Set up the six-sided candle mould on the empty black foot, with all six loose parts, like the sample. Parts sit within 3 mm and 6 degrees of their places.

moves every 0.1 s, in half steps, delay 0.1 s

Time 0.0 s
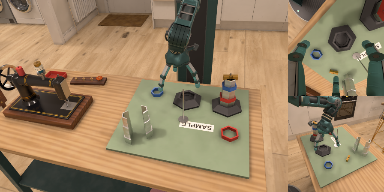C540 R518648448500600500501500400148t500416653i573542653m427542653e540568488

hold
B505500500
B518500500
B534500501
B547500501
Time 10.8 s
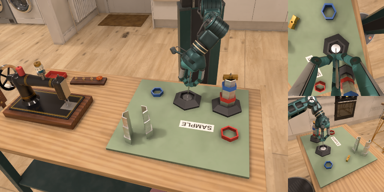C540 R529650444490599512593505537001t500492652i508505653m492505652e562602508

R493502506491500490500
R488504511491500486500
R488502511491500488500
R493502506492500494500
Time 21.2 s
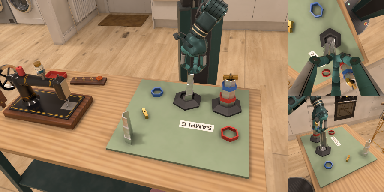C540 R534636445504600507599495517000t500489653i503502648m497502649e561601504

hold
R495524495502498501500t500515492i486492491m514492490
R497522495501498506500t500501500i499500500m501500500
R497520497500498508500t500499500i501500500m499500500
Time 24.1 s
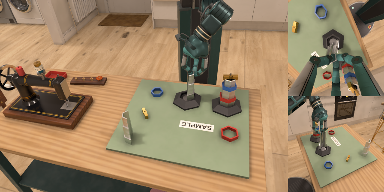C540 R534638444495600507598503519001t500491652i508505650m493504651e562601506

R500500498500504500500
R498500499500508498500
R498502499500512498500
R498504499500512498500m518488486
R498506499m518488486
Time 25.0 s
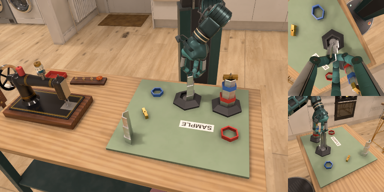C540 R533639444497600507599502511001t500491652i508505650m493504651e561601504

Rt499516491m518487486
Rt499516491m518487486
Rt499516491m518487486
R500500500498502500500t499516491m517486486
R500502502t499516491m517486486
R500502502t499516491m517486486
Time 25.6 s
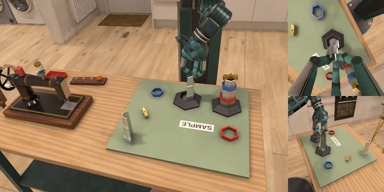C540 R533640444497600506599502510001t500491652i508505651m493504651e562601505

R500502500500500502500t499516491m517486486
R500500500t499516491i487493492m517486486
Rt499516491m517485486
Rt499516491m517485486
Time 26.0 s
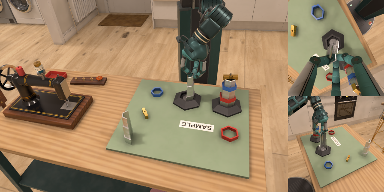C540 R533640444496600506599503510001t500491652i508505651m493504651e562601505

Rt499512493i490494494m513489490
Rt500504498i496498498m505496497
Rt500499500i501500500m499500500
Rt500499500i501501500m499501500
Rt500499500i502501500m498501500
Rt500498500i502501500
Rt500494499i505503500m494503500
Rt500493499i506504501m493504500
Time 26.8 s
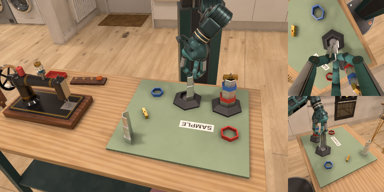C540 R533640444496600506599503510006t500488653i510506651m491505652e562601505

Rt500495500i506503501
Rm496502501
Rt500499501i501501501
hold
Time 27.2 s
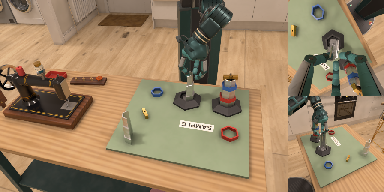C540 R533640444496600506599503510022t500481653i517510653m484509652e562601505

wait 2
R500494500
R500486500
R500480500
R500474500
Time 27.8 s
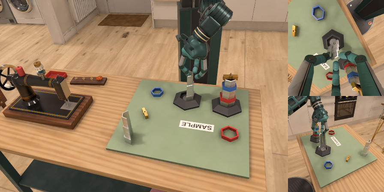C540 R533637444496600506599503510022t500481653i517510653m484509652e562601504

R500454500
R495436497
R469440481498496499500
R436458462497492497500
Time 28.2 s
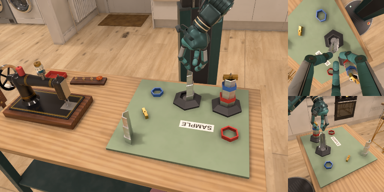C540 R531626443496600505599503511022t500481653i517510653m484509652e560600499

R412472447495488495500
R404482442495488495500
R415490450495488497500
R434492462496490499500
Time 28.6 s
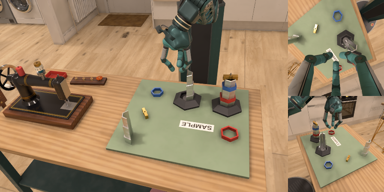C540 R512622431500600502598500519022t500481653i517510653m484509652e551595488

R457494475496494499500
R474496484496496501500
hold
hold
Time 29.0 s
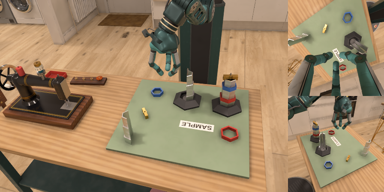C540 R505621427500600500597500523021t500481653i517510653m484509652e547593485

hold
R500500500
R500502500
R500508500e500508500
R500522500e500522500
R500538500e500536500
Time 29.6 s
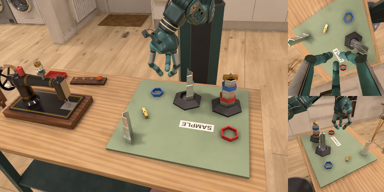C540 R505622427500600500597500522021t500481653i517510653m484509652e547595485

R500550500e500544502
R500554500e501546504
R500548500e500544502
R500540500e500542500
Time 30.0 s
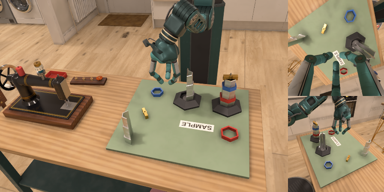C540 R505633427500600500597500523021t500481653i517510653m484509652e548604486

R500540500e500542500
R500542500e500542500
R500540500e500542500
R500540500e500542498
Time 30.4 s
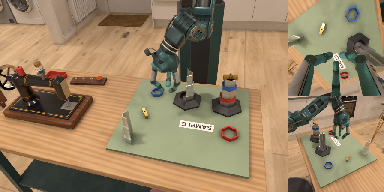C540 R505641427500600500597500522021t500481653i517510653m484509652e548611486

R500536500e499542496
R502524500e497534495
hold
hold
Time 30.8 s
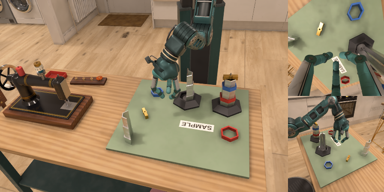C540 R505648427500600500597500523021t500481653i517510653m484509652e547620485

hold
hold
hold
R488496493500498500500
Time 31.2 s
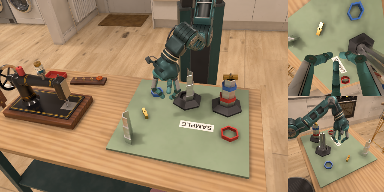C540 R505648427500600500597500522021t500481653i517510653m484509652e547620485

R472488484500496500500
R445474468500492500500
R422464454500490500500
R404456442500488500500
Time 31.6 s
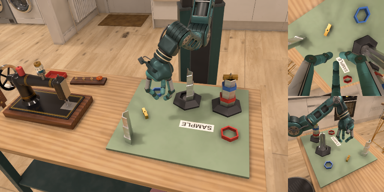C540 R497644422500600500596500527022t500481653i517510653m484509652e543617481

R393452437500486500500
R393456437498484500500
R398464440498484500500
R416484448498488500500
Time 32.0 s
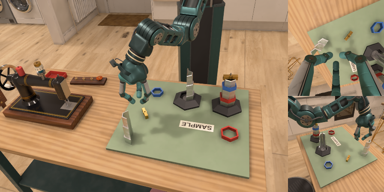C540 R473635408501600501593499538021t500481653i517510653m484509652e525597465

R435504460499492502500
R464518476
R488522491499498502500
R500516498
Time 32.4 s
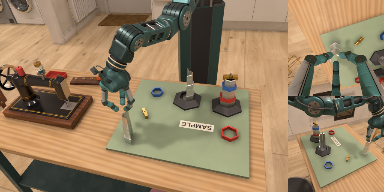C540 R464637402501600501591499541021t500481653i517510653m484509652e519587461

hold
hold
hold
hold
